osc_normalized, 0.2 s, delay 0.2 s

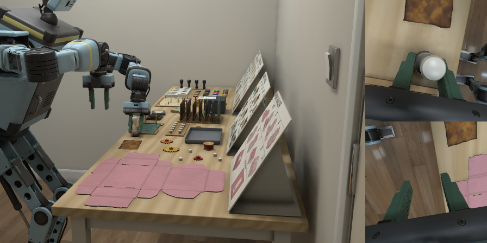R 378 -200 173, 0 -1 -100, 100 0 0, 44. L 466 -2 27, -1 -47 -88, -100 2 0, 32. Base. Camera 914 -1834 533, -13 96 -24, 99 13 0

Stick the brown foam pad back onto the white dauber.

[0.000, 0.000, 0.000, 0.000, 0.000, 0.000, 0.20, -0.001, 0.000, -0.017, 0.000, 0.000, 0.000, 0.54, 0.000, 0.000, 0.000]
